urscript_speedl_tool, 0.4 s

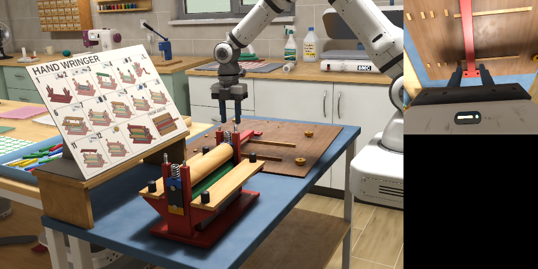R 71 401 1407, 0 100 0, 88 0 -48, 41. Base. Camera 528, -2 30 95, 100 6 0

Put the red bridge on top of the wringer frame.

speedl(in_tool([0.074, -0.004, 0.111, 0.00, 0.00, 0.02]), a=5)
rq_move(161)
set_base([0.000, 0.000, 0.000])
